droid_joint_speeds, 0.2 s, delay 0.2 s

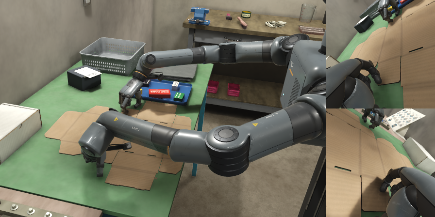R joints 58 46 -54 63 101 -54 -46, 707 -200 862, 3 6 -100, 51 86 7, 30, tips 18 14 108, 27 78 109, 6 44 75, -13 40 67. L joints 63 49 -64 64 109 -49 -46, 706 193 868, 4 -7 -100, -50 86 -8, 30, tips 17 -15 108, 27 -77 109, 6 -44 75, -13 -40 67. Torso joints 643. Base. Camera 380 963 1548, 14 -86 -49, -98 -18 5

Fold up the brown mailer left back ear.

[0.01, -0.05, -0.03, 0.03, -0.06, 0.04, 0.09, 0.68, 0.000, 0.000, 0.000, 0.000, 0.000, 0.000, 0.000, 0.000, 0.000, 0.000, 0.000, 0.000, -0.01, -0.01, 0.00, 0.00, -0.01, 0.01, 0.00, 0.69, 0.000, 0.000, 0.000, 0.000, 0.000, 0.000, 0.000, 0.000, 0.000, 0.000, 0.000, 0.000, 0.000, 0.000, 0.000, 0.00]
